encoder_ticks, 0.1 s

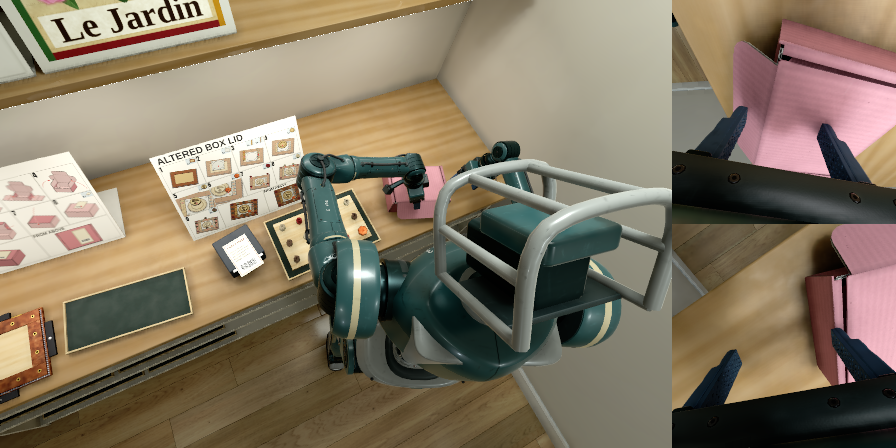R joints 37 24 -25 74 46 -99 10, 522 -231 71, -2 21 -98, -14 97 21, 100. L joints 75 15 -100 86 75 -55 -7, 460 -47 86, 10 -32 -94, 99 16 5, 78. Torso joints 472. Base. Camera -94 296 1063, 40 -7 -91, 3 -100 9
2472,2317,1761,2892,2573,921,2157,100,2896,2221,909,3026,2903,1417,1967,78,472,0,0,2048

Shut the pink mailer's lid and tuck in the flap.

2472,2314,1749,2885,2555,925,2163,100,2891,2221,909,3023,2910,1420,1956,90,471,0,0,2048
